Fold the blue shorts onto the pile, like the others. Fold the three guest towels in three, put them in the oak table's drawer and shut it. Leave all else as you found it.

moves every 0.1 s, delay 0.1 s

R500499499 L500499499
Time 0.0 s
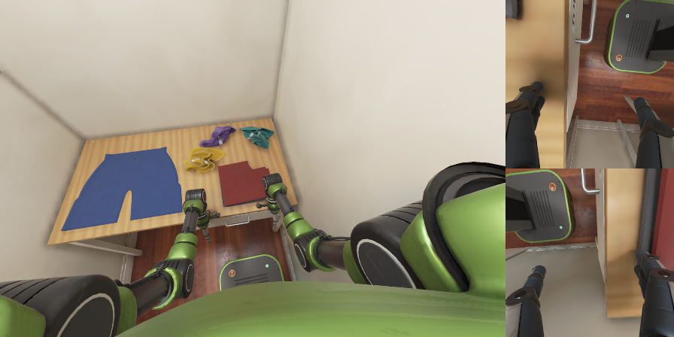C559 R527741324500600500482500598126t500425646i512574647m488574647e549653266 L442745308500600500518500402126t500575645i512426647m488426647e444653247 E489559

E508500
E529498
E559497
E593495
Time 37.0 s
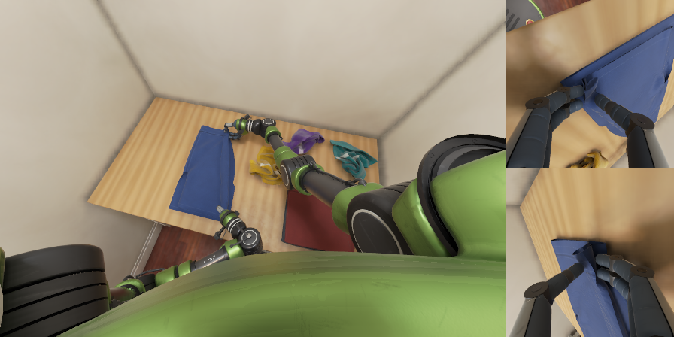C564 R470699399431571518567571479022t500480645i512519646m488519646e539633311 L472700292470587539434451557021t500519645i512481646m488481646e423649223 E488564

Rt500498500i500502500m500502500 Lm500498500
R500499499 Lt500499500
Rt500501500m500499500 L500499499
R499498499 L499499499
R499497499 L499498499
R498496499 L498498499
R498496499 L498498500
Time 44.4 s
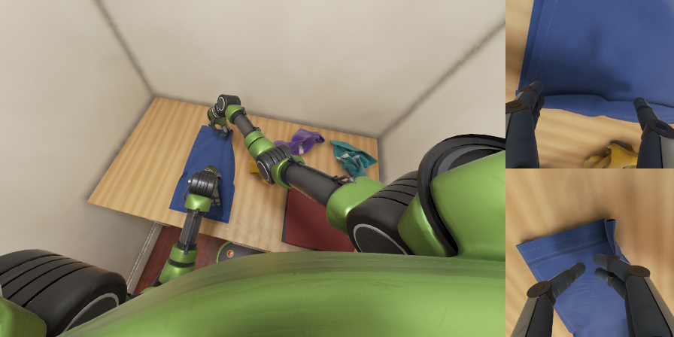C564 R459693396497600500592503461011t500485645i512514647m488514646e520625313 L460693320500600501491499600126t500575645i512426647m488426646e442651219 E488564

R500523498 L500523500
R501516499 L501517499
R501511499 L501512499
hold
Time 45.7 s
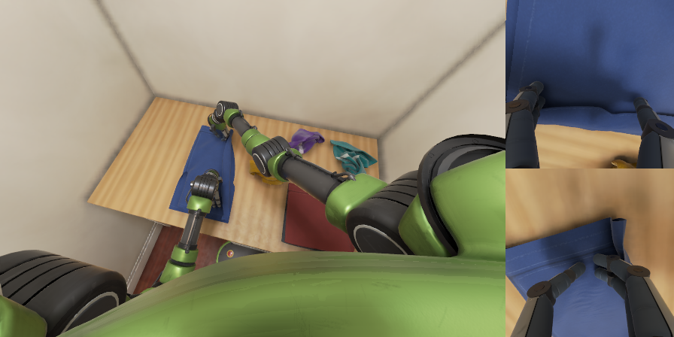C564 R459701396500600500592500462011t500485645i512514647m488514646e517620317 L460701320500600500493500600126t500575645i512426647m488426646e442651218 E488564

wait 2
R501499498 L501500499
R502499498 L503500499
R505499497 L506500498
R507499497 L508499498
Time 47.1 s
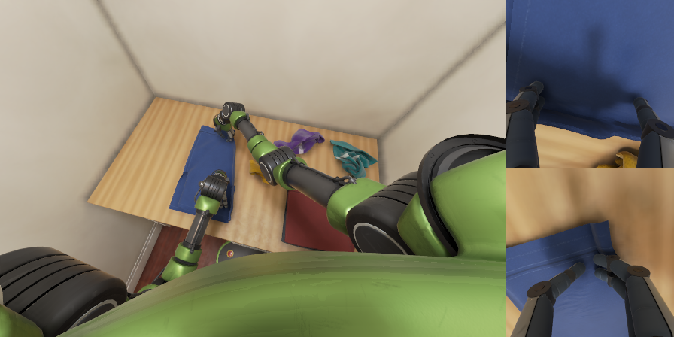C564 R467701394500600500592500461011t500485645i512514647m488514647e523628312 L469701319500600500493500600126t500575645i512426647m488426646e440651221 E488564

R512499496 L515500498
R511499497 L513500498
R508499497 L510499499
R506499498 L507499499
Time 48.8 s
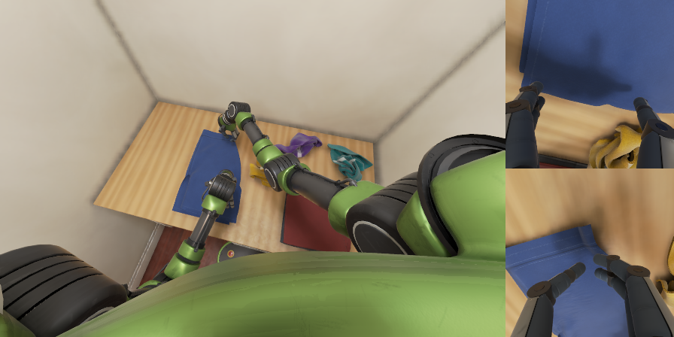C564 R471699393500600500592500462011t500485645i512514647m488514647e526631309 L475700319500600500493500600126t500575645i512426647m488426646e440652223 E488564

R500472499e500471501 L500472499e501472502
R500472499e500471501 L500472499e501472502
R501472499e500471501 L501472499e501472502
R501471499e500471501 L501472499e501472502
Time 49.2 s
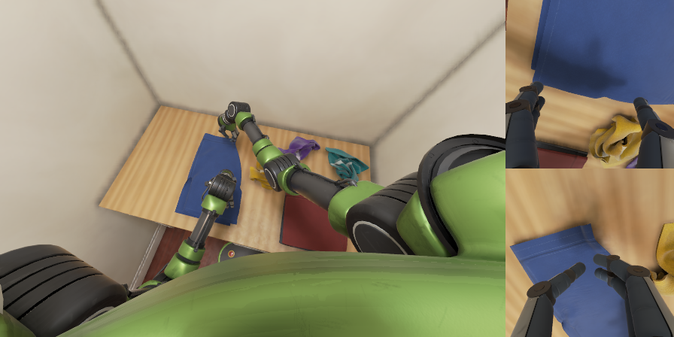C564 R471699393500600500592500461011t500485645i512514647m488514647e526632309 L475699319500600500493500600126t500575645i512426647m488426646e440653223 E488564

R501471499e500471501 L501472499e501472502
R500471499e500471501 L500472499e501472502
R500472499e499471501 L500472499e501472501
R500472499e499471501 L500472499e501472501
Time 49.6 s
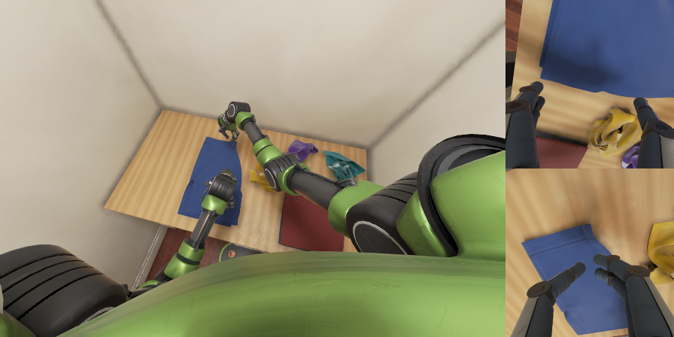C564 R471699393500600500592500461011t500485645i512514647m488514646e526631309 L475699319500600500493500600126t500575645i512426647m488426646e440652223 E488564

R500472499e499471501 L500473499e501472501
R501475499e499471502 L500476499e501472501
R501481499e499472502 L501481499e501475501
R501488499
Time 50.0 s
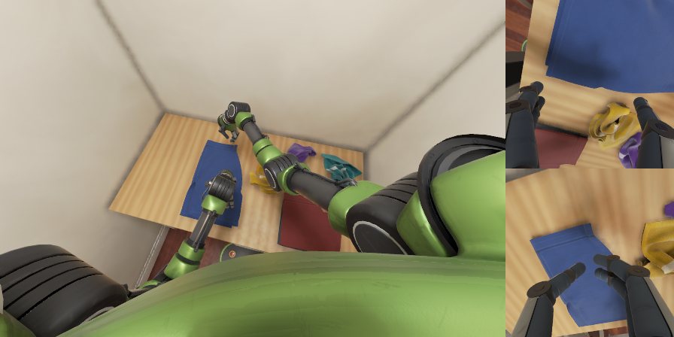C564 R471700393500600500592500461011t500485645i512514647m488514646e526631309 L475700319500600500493500600126t500575645i512426647m488426646e440652223 E488564

hold
L500498499
hold
hold
B501503496
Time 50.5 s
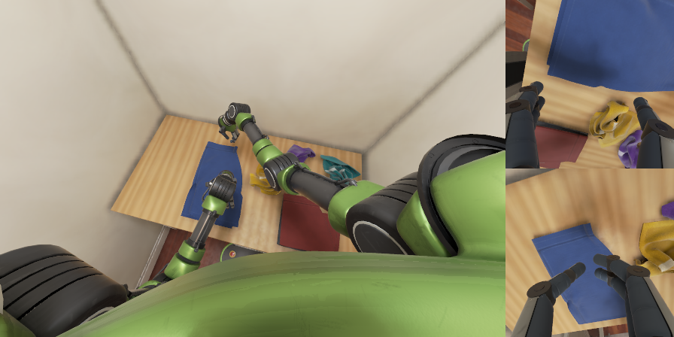C564 R471701393500600500592500461011t500485645i512514647m488514646e526630310 L475701319500600500493500600126t500575645i512426647m488426646e440652222 E488564

B502512484
B505525467
B508537450
B510545439
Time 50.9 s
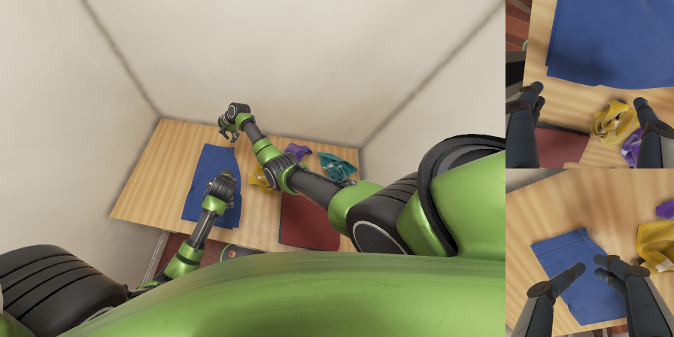C564 R470701393499600500592501462011t500485645i512514647m488514646e523630310 L473701319500600500493500600126t500575645i512426647m488426646e437652222 E488564

B511550432
B512551431
B512548435
B510540444
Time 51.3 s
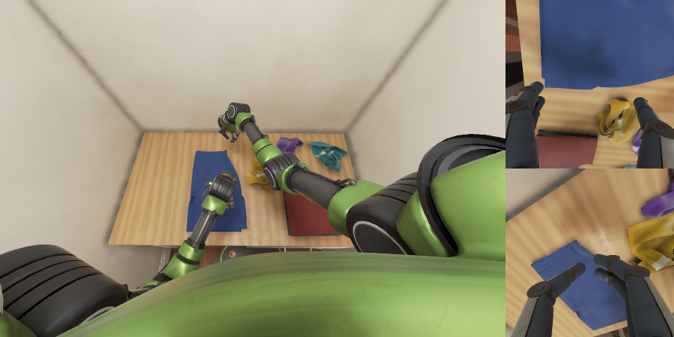C564 R472701393500600500592500461011t500485645i512514647m488514647e528630311 L475701319500600501493499600126t500575645i512426647m488426646e442652223 E488564

B507530457
B504518474
hold
hold
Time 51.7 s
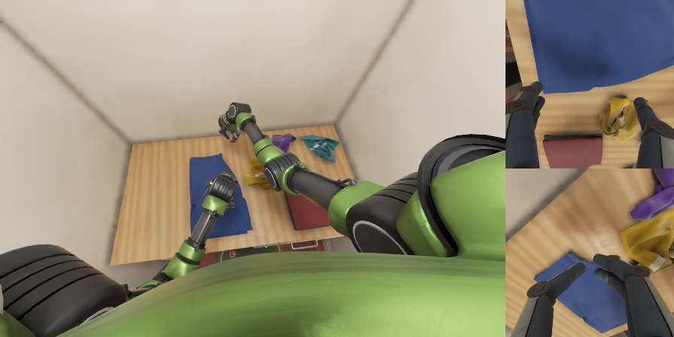C564 R473701393500600500592500461011t500485645i512514647m488514647e528631309 L476701319500600500493500600126t500575645i512426647m488426646e442652222 E488564

hold
hold
hold
hold
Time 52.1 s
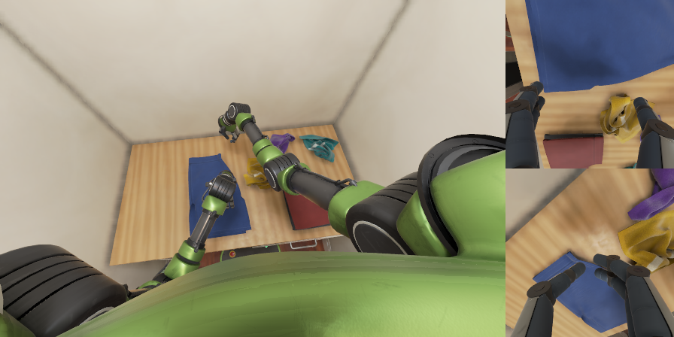C564 R471701393500600500592500462011t500485645i512514647m488514647e525631310 L474701319500600500493500600126t500575645i512426647m488426646e439652223 E488564

R499500498500499500500t500493500i500507500m500507500 L497500499500499500500t500492500i500507500m500507500
R501499496500498500500t500485500i500515500m500515500 L496499499500497500500t500487500i500512500m500513500
R504499493500496500500t500482500i500518500m500518500 L494499498500493500500t500488500i500511500m500512500
R505499491500494500500 L490499498500489500500t500488500i500511500m500511500
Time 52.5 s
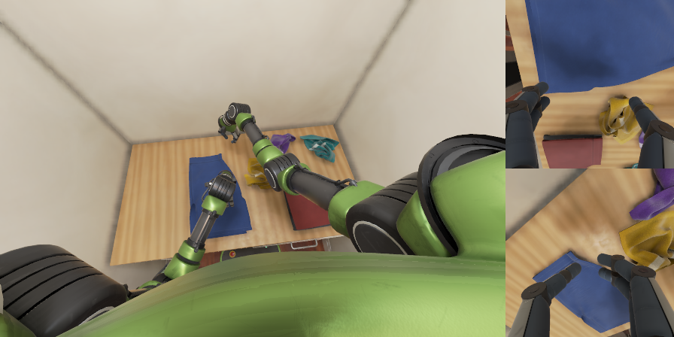C564 R472701392500600500593500463036t500473645i512526647m488526647e527631309 L474701319500600500490500599109t500563645i512437647m488438647e441652222 E488564

R505499488500491500500 L484500498500484500500t500488500i500511500m500512500
R505499486500488500500 L479500499500480500500t500488500i500511500m500512500
R505501484500486500500 L476501500500477500500t500488500i500511500m500512500
R505502483500486500500 L476501500500476500500t500488500i500511500m500512500
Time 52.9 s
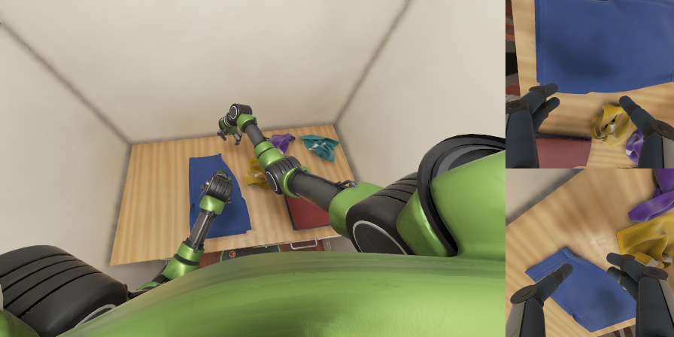C564 R473701389500600500596500472050t500466645i512533647m488533647e527632307 L469701319500600500474500597085t500551645i512448647m488450647e440651222 E488564

R505502483500486500500 L476502499500476501500t500488500i500511500m500512500
R505502482500486500500 L477502499500476501500t500489500i500511500m500512500
R505502482500485500500 L477503499500476501500t500495500i500511500m500505500
R505502482500485500500 L478503499500476500500t500496500i500505500m500505500
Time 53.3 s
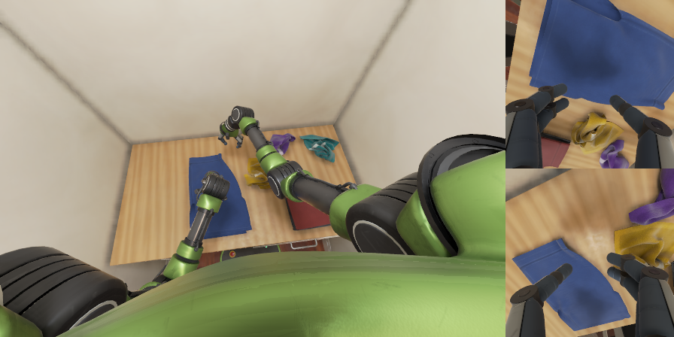C564 R474702383500600500599500489050t500466645i512533647m488533647e530636304 L460702319500600500447500585056t500536646i512463647m488464647e441652222 E488564

R505503482500485500500 L478503500500476500500t500499500i500500499m500501500
R504504482500486500500 L478504500500476500500t500493499i500503499m500505499
R504504483500486500500 L479504500500476501500t500499500i500503500m500502500
R504505483500486500500 L479504499500476501500t500494499i500506500m500505500
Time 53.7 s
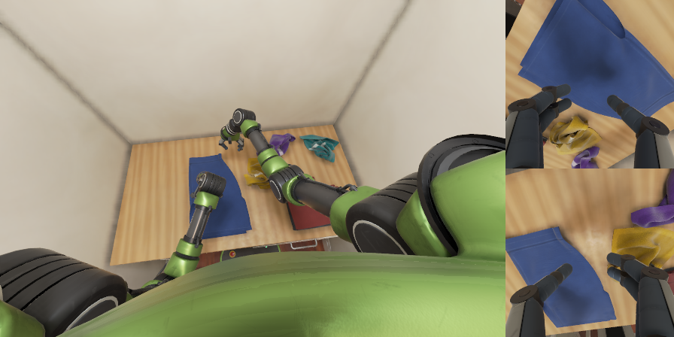C564 R476703379500600500600500503050t500466645i512533647m488533647e531637302 L454703319501600500429501570049t500533645i512465646m488467646e442652223 E488564

R504505483499486500500 L480504500500476501500t500502500i500501500m500499500
R504505483499486500500 L480504500500476500500m500499500
R503505483500486500500 L481505500500476500500
R503505482500485500500 L482506500500476500500
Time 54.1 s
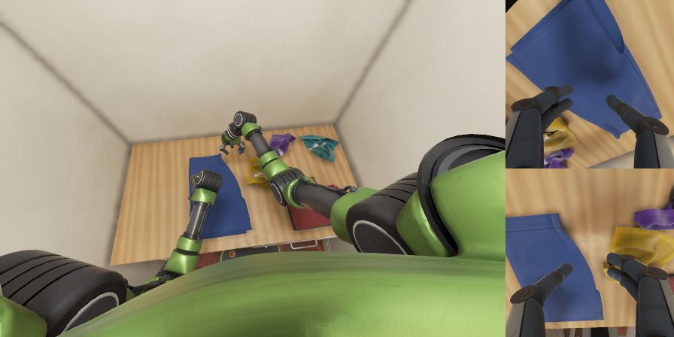C564 R477705374500600500598500519050t500466645i512533647m488533647e532639300 L447705319501600500413500549049t500533645i512468646m488468646e443652226 E488564

R503505482500485500500 L482505501500476501500
R503505482500485500500 L483505501500476501500
R503506483500486500500 L483505500500476501500
R504506483500486500500 L484506500500476500500
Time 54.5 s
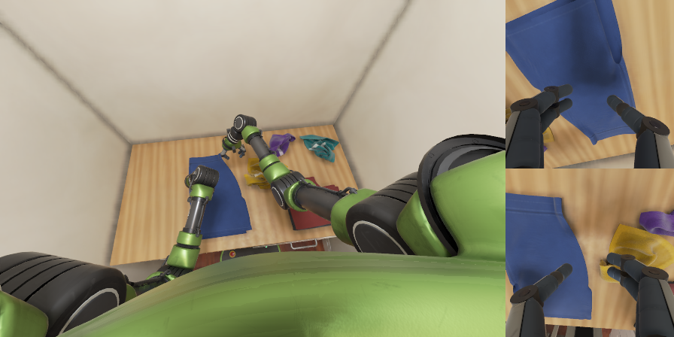C564 R478707368500600500593500536050t500466645i512533647m488533647e532640297 L441707320500600500402500522049t500534645i512467646m488467646e445652230 E488564

R504507482500486500500 L485506501500476500500
R504506482500486500500 L485507501499476500500
R503506483500485500500 L486506501500476500500
R503506483500485500500 L486506501500476500500
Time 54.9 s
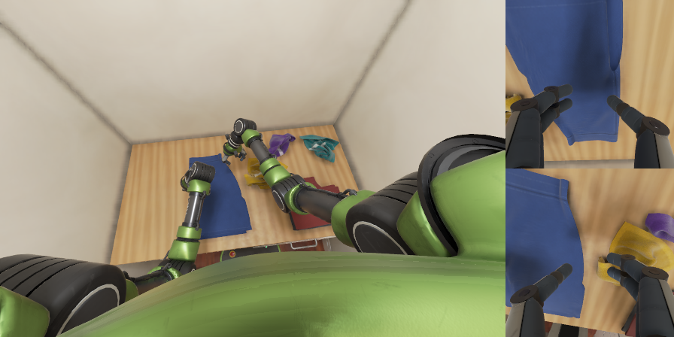C564 R479709362500600500587500550050t500466645i512533647m488533647e533642294 L436709320501600500400501495050t500534645i512467646m488467646e445652235 E488564

R502507482500484500500 L486507501501476500500
R502508481501484499500 L486507502501476499500
R501509481501483499500 L487509502502476499500
R500510480502483499500 L487509502502476499500
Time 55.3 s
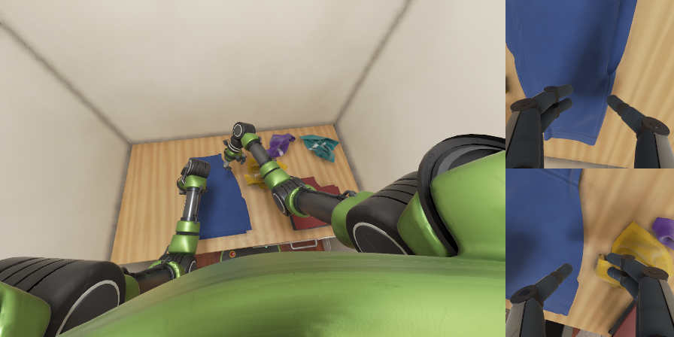C564 R479712357501600501576499564050t500466645i512533647m488533647e533643292 L432712321501600501405502469050t500534645i512467646m488467646e445652239 E488564

R499511480501482500500 L487511502502477499500
R498512479501482500500 L487512502502476499500
R498512479501482500500 L487512503502476499500
R497513479502483499500 L487513503502476499500
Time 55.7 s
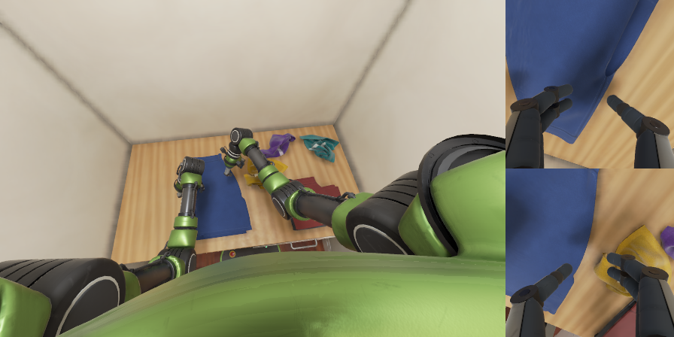C564 R479715352500600503564498577050t500466645i512533647m488533647e533643290 L428715322502600504414503449050t500534645i512467646m488467646e445652242 E488564

R497513479502483499500 L487513503502476499500
R496514479502483499500 L488514503502476499500
R497515480502483500500 L489514503502476500500
R496515480501482500500 L490515502502476500500
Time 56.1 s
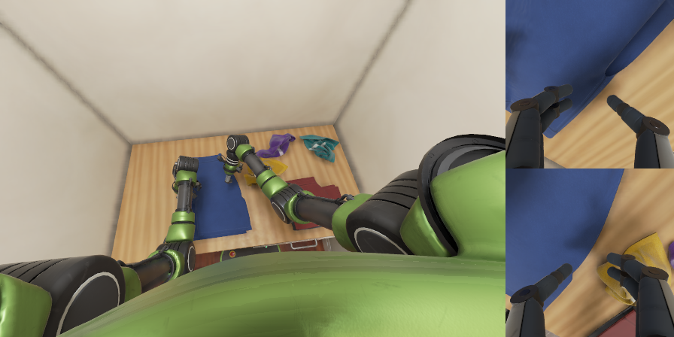C564 R477720345501600505547495588050t500466645i512533647m488533647e532644287 L424720324501600507433506426050t500534645i512467646m488467646e444651248 E488564

R497515481501482500500 L491515502503476499500
R496515483501483499500 L493515501503477499500
R496515484502483499500 L494515502503477499500
R496515485502483499500 L495514501502476499500
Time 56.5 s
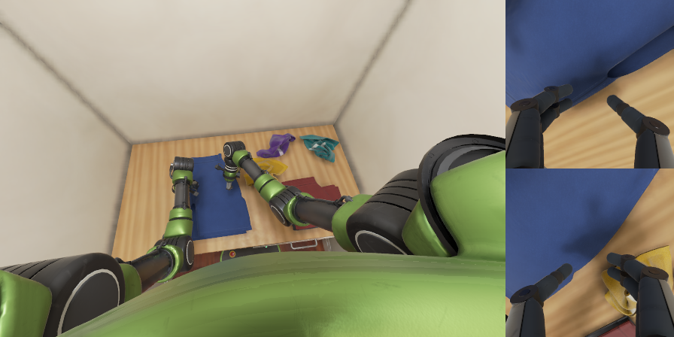C564 R476724340500600506531494595050t500466645i512533647m488533647e531645286 L421725324500600509452508413050t500534645i512467646m488467646e443651250 E488564

R497514487502482500500 L496514501502476499500
R498514488501483500500 L498514500501476499500
R498513491499483500500 L499513500499477499500
R498513491497484499500 L500513500496477498500
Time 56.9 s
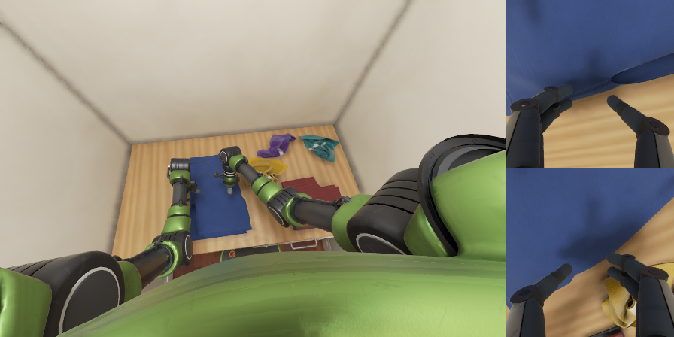C564 R475729336499600508513492599050t500466645i512533647m488533647e530644285 L420729325499599511476510404050t500534645i512467646m488467646e441650253 E488564

R498512493496484499500 L500512500494477498500
R498513494495484498500 L501513500493477497500
R499515496495485498500 L501514500493479497500
R499516497495487499500 L501516499494481498500
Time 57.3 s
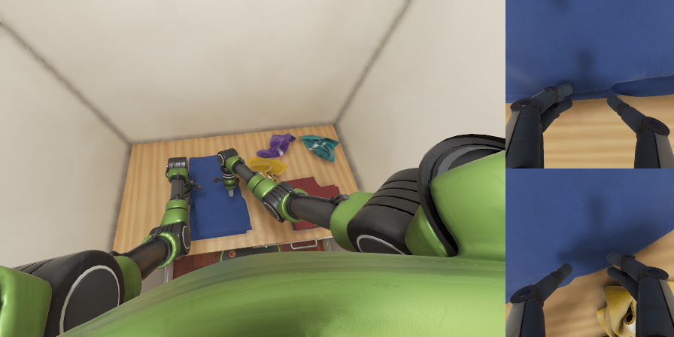C564 R474734334499600504495496600050t500466645i512533647m488533647e525642289 L420734325499600505501505400050t500534645i512467646m488467646e439648260 E488564

R500517498497491499500 L500517500496487499500
R500517498 L501517499
R501514498 L501514499
R501510498 L501510499
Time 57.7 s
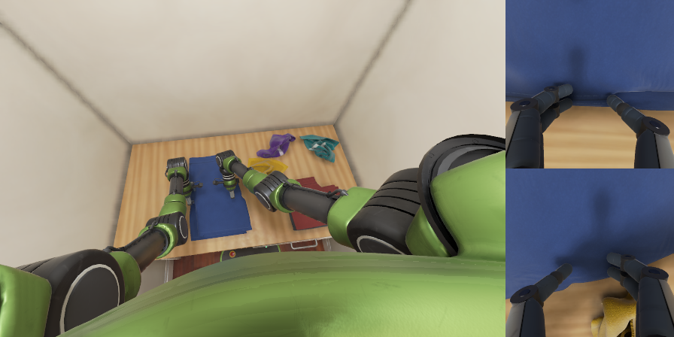C564 R474740333501600500485500599050t500466645i512533647m488533647e518635296 L420740325500600500515500401050t500534645i512467646m488467646e437645267 E488564

L501506499
hold
hold
hold
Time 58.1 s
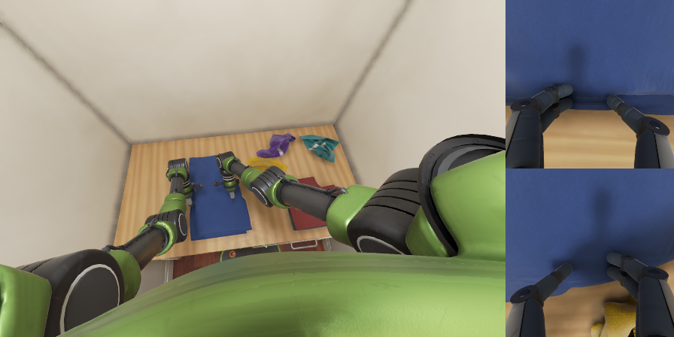C564 R474742333501600500485500599050t500466645i512533647m488533647e516633298 L420742325500600500515500401050t500534645i512467646m488467646e436645268 E488564

hold
hold
R502499499
R502499500
hold
L502499499
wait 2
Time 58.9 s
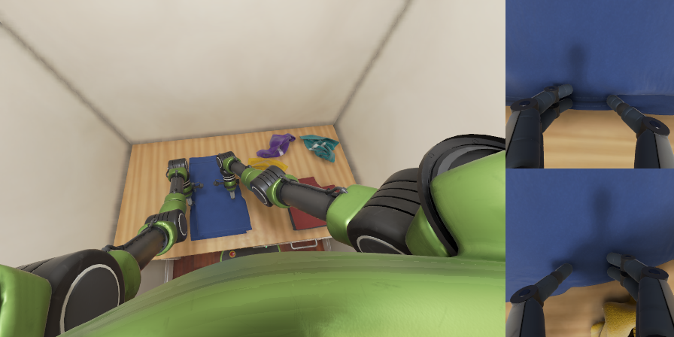C564 R474742333501600500485500599050t500466645i512533647m488533647e516633299 L420742325500600500515500401050t500534645i512467646m488467646e436645268 E488564

L501499499m500499500
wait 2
R501500499 L501501499
R501502499 L501502499
R501503499 L501504499m500499501
